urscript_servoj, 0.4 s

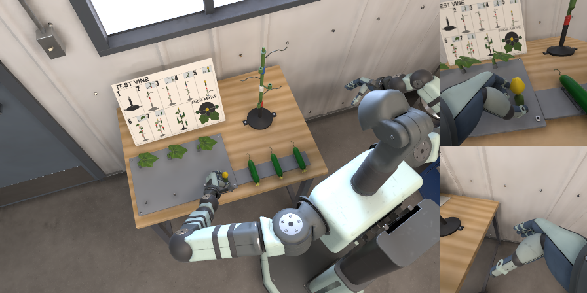R joints 137 117 52 122 62 9 -35, 391 -387 905, 20 62 -76, 82 -53 -22, 81, tips 13 -10 103, 18 89 104, 3 90 105, -11 90 102. L joints 78 62 46 104 -15 6 -53, 447 196 753, -1 -64 -77, -100 2 0, 20, tips 12 -16 105, 13 -62 106, 5 -36 62, -8 -33 56. Torso joints 719. Base. Camera -42 439 2091, 41 -21 -89, -56 -82 -7
servoj([2.3984, 2.0497, 0.9003, 2.1328, 1.0816, 0.1615, -0.6113]) # right
rq_move(0) # right
set_thumb([0.013, -0.010, 0.103]) # right
set_index([0.018, 0.089, 0.104]) # right
set_middle([0.003, 0.090, 0.105]) # right
set_ring([-0.011, 0.090, 0.102]) # right
servoj([1.3586, 1.0884, 0.8089, 1.8229, -0.2676, 0.1024, -0.9277]) # left
rq_move(191) # left
set_thumb([0.012, -0.016, 0.105]) # left
set_index([0.013, -0.062, 0.106]) # left
set_middle([0.005, -0.036, 0.062]) # left
set_ring([-0.008, -0.033, 0.056]) # left
set_torso([0.719])
set_base([0.000, 0.000, 0.0000])

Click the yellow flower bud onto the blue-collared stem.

servoj([1.3549, 1.0844, 0.8094, 1.8199, -0.2710, 0.1044, -0.9271]) # left
rq_move(216) # left
set_thumb([0.013, -0.022, 0.105]) # left
set_index([0.013, -0.055, 0.106]) # left
